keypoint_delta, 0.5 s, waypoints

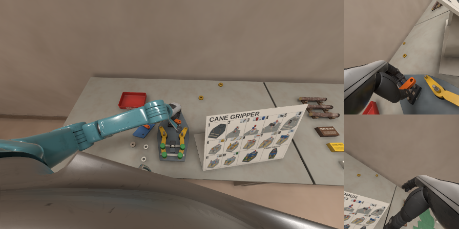R 450 129 205, 0 100 0, 26 0 97, 96, tips 15 -12 123, 21 106 124, 4 106 125. L 10 535 314, 0 100 0, -45 0 -89, 12, tips 15 -33 124, 24 -61 125, 6 -60 125. Base. Head 15 57. Camera 1427, 0 84 54, 100 0 0

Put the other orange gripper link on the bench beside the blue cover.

R499500500 L371527516505500511497500488t501487496i499506498m500507497 B500500500 E499500
